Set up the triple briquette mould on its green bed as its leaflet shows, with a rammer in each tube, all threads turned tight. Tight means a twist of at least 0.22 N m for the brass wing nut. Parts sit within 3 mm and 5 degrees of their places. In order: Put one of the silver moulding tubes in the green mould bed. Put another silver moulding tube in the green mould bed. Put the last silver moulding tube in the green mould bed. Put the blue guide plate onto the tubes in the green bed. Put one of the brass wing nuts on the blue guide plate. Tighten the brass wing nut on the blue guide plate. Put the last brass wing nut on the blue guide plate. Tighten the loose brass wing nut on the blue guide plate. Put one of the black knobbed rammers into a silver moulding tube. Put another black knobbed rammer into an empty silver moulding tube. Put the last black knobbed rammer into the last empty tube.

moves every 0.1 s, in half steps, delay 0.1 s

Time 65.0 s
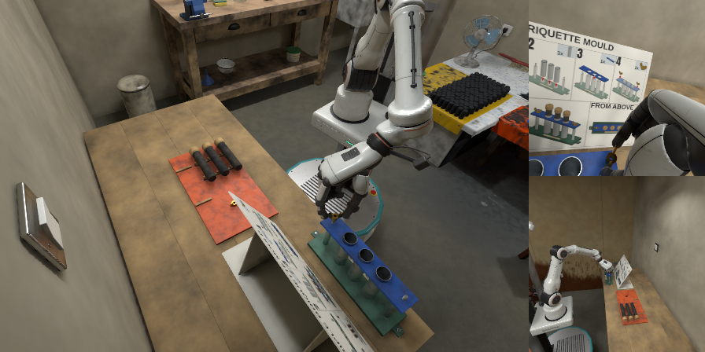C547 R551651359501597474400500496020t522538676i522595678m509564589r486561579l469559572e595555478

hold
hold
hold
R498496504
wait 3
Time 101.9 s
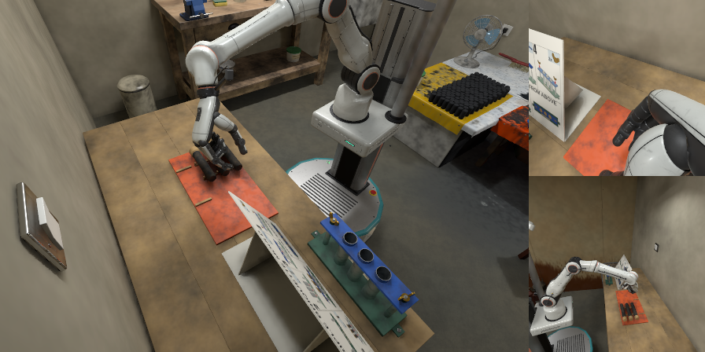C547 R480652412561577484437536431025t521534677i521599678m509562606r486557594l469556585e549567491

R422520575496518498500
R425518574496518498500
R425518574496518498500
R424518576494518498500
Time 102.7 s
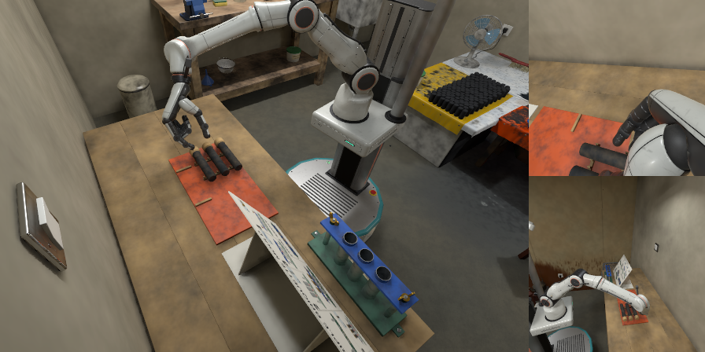C547 R445662444558572462422535448025t521534677i521599678m509562606r486557594l469556585e531580505

R495550507
R503524499
hold
hold
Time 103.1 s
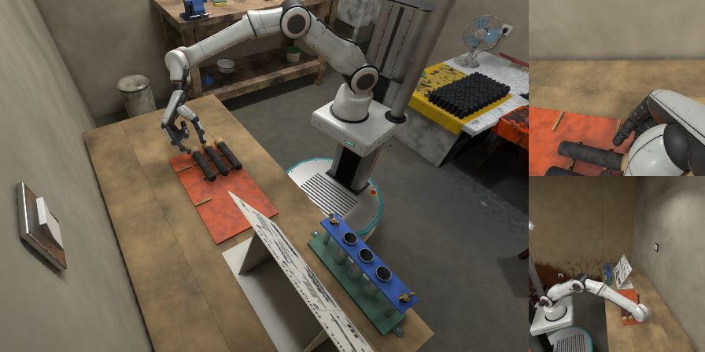C547 R442672447556572459420534450025t521534677i521599678m509562606r486557594l469556585e528584506

hold
hold
hold
R503498497
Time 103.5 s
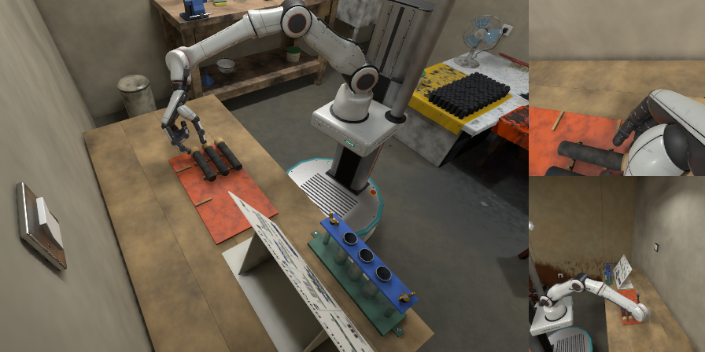C547 R442672447556572459420534450025t521534677i521599678m509562606r486557594l469556585e528584506

R504498495
hold
hold
R498518499
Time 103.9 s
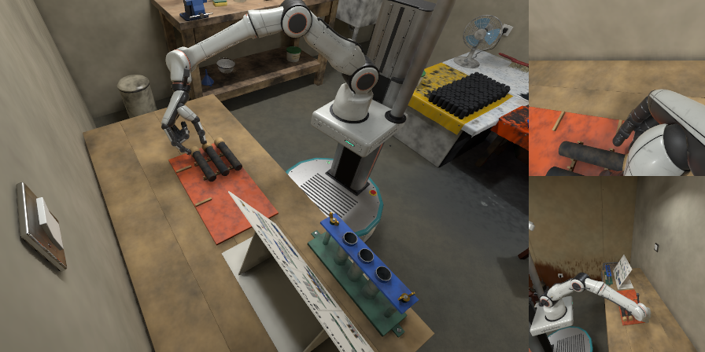C547 R442672447556572459420534450025t521534677i521599678m509562606r486557594l469556585e528584506

R496538498
R496542498
R500532500499500502500
R502530501
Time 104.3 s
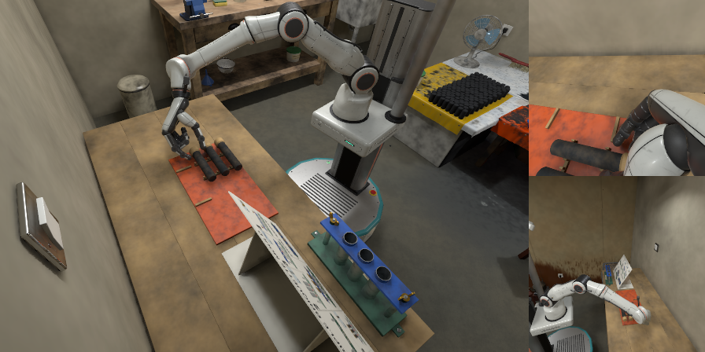C547 R441679446556572459420534450025t521534677i521599678m509562606r486557594l469556585e526587506

R502526501
R502516501
hold
hold
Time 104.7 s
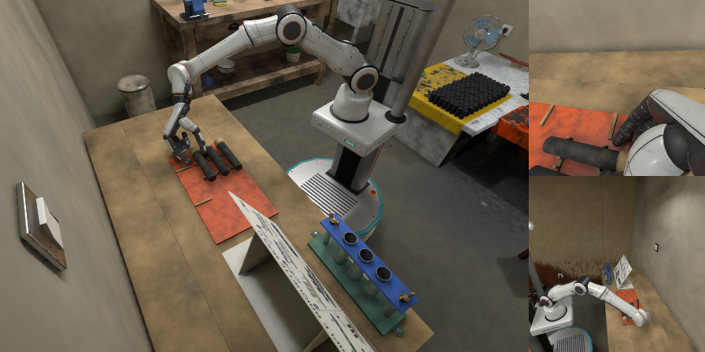C547 R441684446556572459420533450025t521534677i522598678m509562606r486557594l469556585e525589505

R506500502t500505500i500498500
R507498503t500507500i500496500
Rt500506500
Rt500505500i499496500
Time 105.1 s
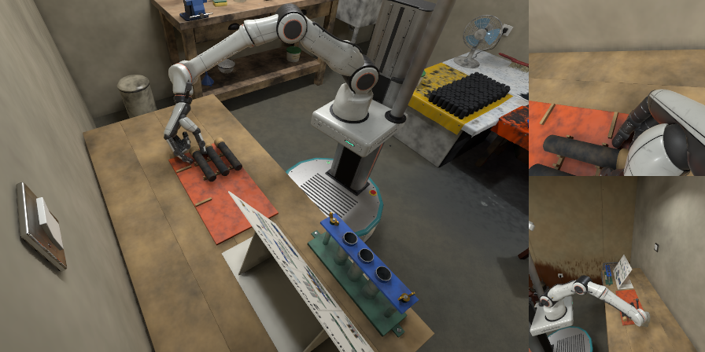C547 R441684447556572459420533450018t521539677i522595678m509562606r486557594l469556585e525588506

Rt500499500i500496500
Ri500495500
Ri500495500
Ri500495500
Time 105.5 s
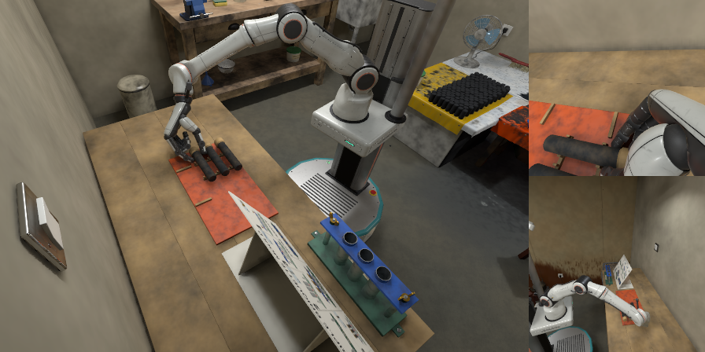C547 R441684447556572459420533450016t521539677i522590678m509562606r486557594l469556585e525588506

Rt500502500i500499500
Rt501514497i502488496m500500497r500500498l501500498
Rt502526492i504476491m500499495r500500496l501501496
Rt503534488i505469487r500500496
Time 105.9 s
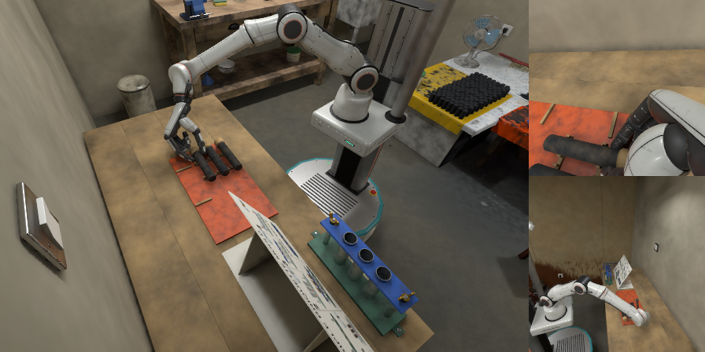C547 R441684447556572459420533450013t521541677i522587678m509562604r486557593l470556583e525588506

Rm500500495r500500496l501501496
Rt503532489i506468487m500500495r500500496l501501497
Rm500500496r500500496l501501497
R502492501m500500496r500501496l500501497
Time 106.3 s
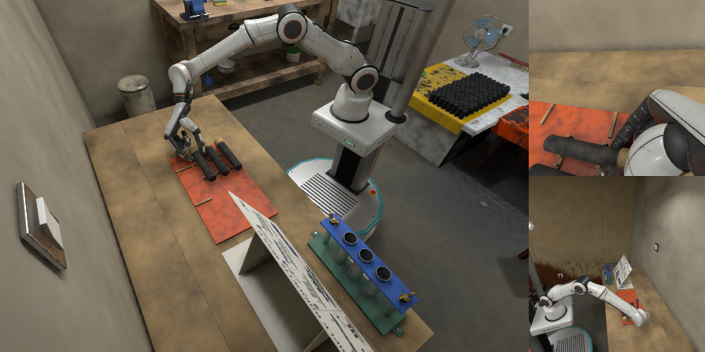C547 R441684447556572459420533450011t522542676i523587678m510562598r486557587l470557578e525588506

R504468502m500500496r499501496l500500497
R504440500m500500496r499501496l500501497
R511424490505496504500t504532489m500500496r499501496l500501497
R521424476510492507500
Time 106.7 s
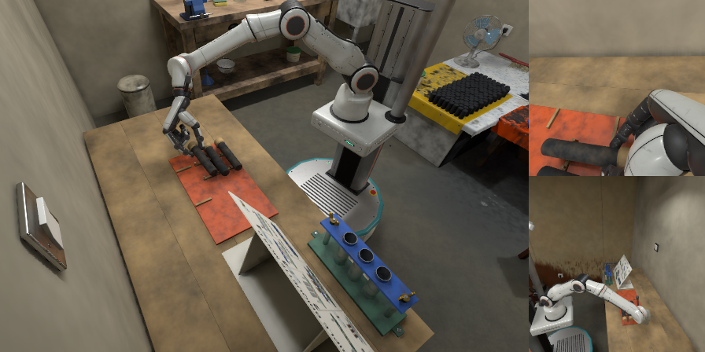C547 R442675447555573459420533450011t521542676i524587678m510562592r486558582l470558574e527585506

R536434457517486512500m500501497r500502498
R550450445523482518500
R558458436524478521500
R561462435523478523500
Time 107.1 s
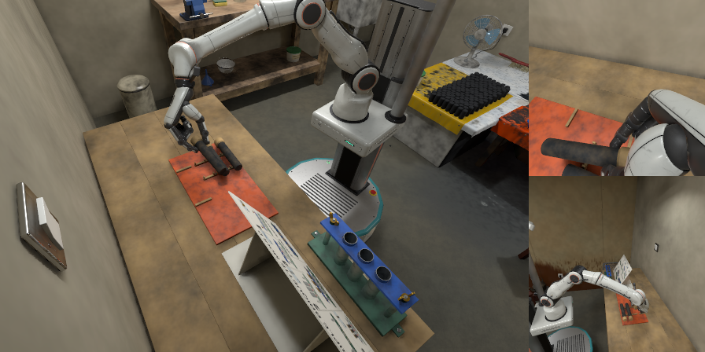C547 R450663438550583475421531447012t521542676i524587678m510563589r486560580l469559573e537575501

R564460432523478523500
R566458433520478524500
R568456429519478526500
R571456426519478526500t505532489m500501500r499501499l500501499
